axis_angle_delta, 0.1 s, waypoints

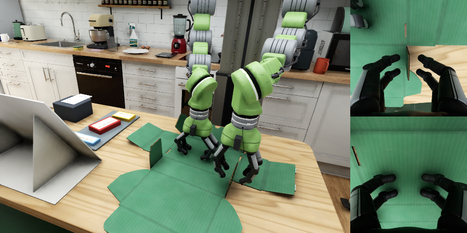R 545 -26 861, 1 0 -100, 2 100 0, 47, tips 18 -31 131, 18 32 131, -18 31 130, -18 -31 131. L 651 122 921, 0 0 -100, 5 100 0, 37, tips 19 27 146, 18 -26 146, -18 -26 146, -18 26 147. Base. Camera 1143 163 1309, -82 -37 -44, -43 90 3

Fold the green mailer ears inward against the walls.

right position: -0.4 -0.2 -1.2; rotation: 0.44 0.77 0.45 0.5; gripper: 4.6; thumb: 0.0 0.0 0.1; index: 0.0 -0.2 0.2; middle: 0.0 0.0 -0.1; ring: 0.0 0.1 0.1
left position: -0.1 -0.1 -0.2; gripper: 3.7; index: 0.0 0.1 0.0; middle: 0.0 0.0 0.0; ring: 0.0 0.1 0.0
base: 0.0 0.0 0.0
